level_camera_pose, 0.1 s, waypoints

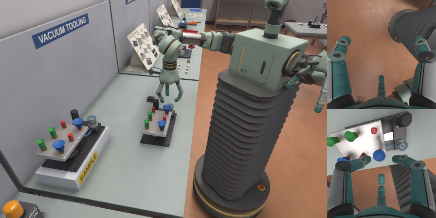R 28 518 832, 0 100 0, 79 0 61, 56, tips 0 -36 147, 32 18 147, -31 18 146. L 497 355 589, 0 100 0, -60 0 80, 142, tips 0 82 147, 71 -41 147, -71 -41 147. Base. Camera 700, 0 57 82, 100 -1 0
R507629458500600500579500561056t500500500i500500500m500500500 L624589397500600500440500580142t500500500i500500500m500500500 B500500500

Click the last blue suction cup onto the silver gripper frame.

R520615467500600500579500561056t500501500i499500500m501499500 B499500500
